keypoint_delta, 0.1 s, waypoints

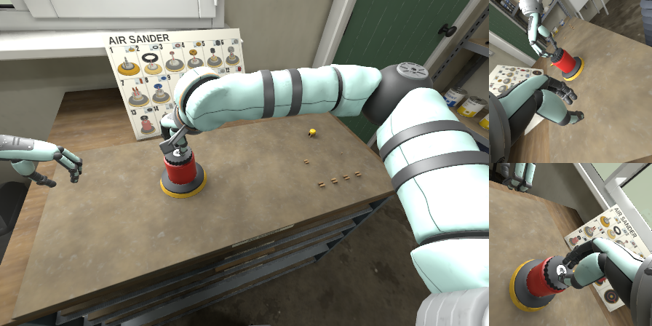R -127 338 341, -4 100 5, -71 -6 70, 17, tips 12 23 104, 21 53 105, 6 54 105. L -341 357 250, 0 100 0, -86 0 -51, 24, tips 13 -21 105, 20 -58 105, 6 -57 105. Base. Head -21 36. Camera 477, 6 74 67, 100 -8 0

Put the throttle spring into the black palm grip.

R510480500512501488488499512t501492500i500508500m500508500 L500500499503500504496500499t500500500i500501500m500501500 B500501501 E501500
